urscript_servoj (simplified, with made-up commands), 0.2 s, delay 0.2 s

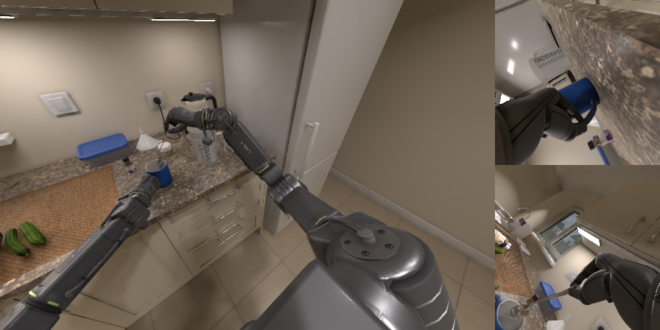R joints 49 27 -16 88 -106 50 143, 675 -151 249, 61 43 -67, 40 56 73, 0, tips 13 35 104, 15 45 106, 5 38 53, -8 36 47, -19 35 43. L joints 56 16 -70 78 -6 -37 -12, 698 -8 59, 90 27 -33, -29 96 0, 0, tips 13 -33 104, 14 -49 105, 6 -38 53, -9 -36 47, -18 -35 42. Torso joints 748. Camera 122 -53 518, 60 -47 -65, -61 -79 0
right: servoj([0.8553, 0.4701, -0.2785, 1.5338, -1.8447, 0.8740, 2.4973])
right: rq_move(255)
right: set_thumb([0.013, 0.035, 0.104])
right: set_index([0.015, 0.045, 0.106])
right: set_middle([0.005, 0.038, 0.053])
right: set_ring([-0.008, 0.036, 0.047])
right: set_little([-0.019, 0.035, 0.043])
left: servoj([0.9825, 0.2741, -1.2170, 1.3603, -0.0969, -0.6536, -0.2113])
left: rq_move(255)
left: set_thumb([0.013, -0.033, 0.104])
left: set_index([0.014, -0.049, 0.105])
left: set_middle([0.006, -0.038, 0.053])
left: set_ring([-0.009, -0.036, 0.047])
left: set_little([-0.018, -0.035, 0.042])
set_torso([0.748])

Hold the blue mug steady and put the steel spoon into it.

right: servoj([0.7086, 0.4117, -0.2544, 1.4971, -1.7671, 0.7347, 2.2988])
right: set_thumb([0.017, 0.044, 0.101])
right: set_index([0.016, 0.033, 0.101])
right: set_middle([0.005, 0.037, 0.053])
right: set_little([-0.018, 0.035, 0.043])
left: rq_move(253)
left: set_thumb([0.014, -0.043, 0.100])
left: set_index([0.015, -0.038, 0.102])
left: set_middle([0.005, -0.038, 0.053])
left: set_ring([-0.009, -0.036, 0.046])
